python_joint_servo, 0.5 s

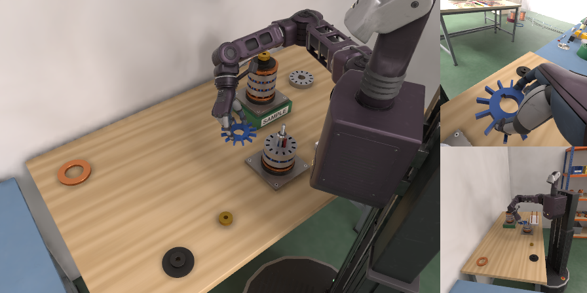R joints 81 58 -88 113 127 -66 -25, 343 -98 210, -52 8 -85, 17 99 0, 35, tips 13 8 105, 12 73 105, 5 38 53, -9 36 47, -18 35 43. Torso joints 715. Base. Camera 104 586 891, 27 -64 -72, -92 -39 0
arm.servo_j([1.406, 1.005, -1.538, 1.975, 2.209, -1.146, -0.435])
arm.gripper.move(0.035)
arm.move_thumb(0.013, 0.008, 0.105)
arm.move_index(0.012, 0.073, 0.105)
arm.move_middle(0.005, 0.038, 0.053)
arm.move_ring(-0.009, 0.036, 0.047)
arm.move_little(-0.018, 0.035, 0.043)
torso.move(0.715)
base.move(0.000, 0.000, 0.000)

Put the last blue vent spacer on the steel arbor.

arm.servo_j([1.493, 0.903, -1.574, 2.073, 2.296, -1.299, -0.547])
arm.gripper.move(0.020)
arm.move_thumb(0.015, 0.039, 0.098)
arm.move_index(0.015, 0.042, 0.099)
arm.move_middle(0.005, 0.038, 0.052)
torso.move(0.717)
